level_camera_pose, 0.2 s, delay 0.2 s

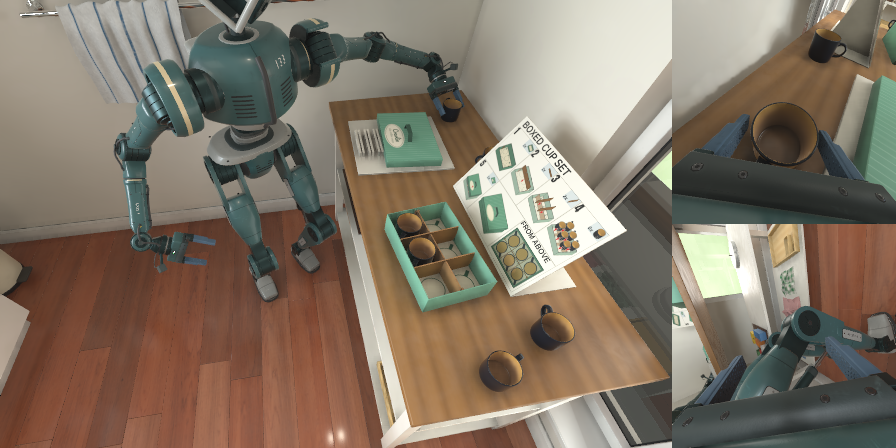R -460 1008 671, 86 50 12, -48 86 -14, 110. L 474 790 1230, 41 56 -72, -87 1 -50, 92. Base. Camera 1616, 0 78 62, 100 0 0
R385752418586550512452586486110 L618698558541556428413501450092 B500500500

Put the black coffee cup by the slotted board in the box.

L618696558541556429413501450095
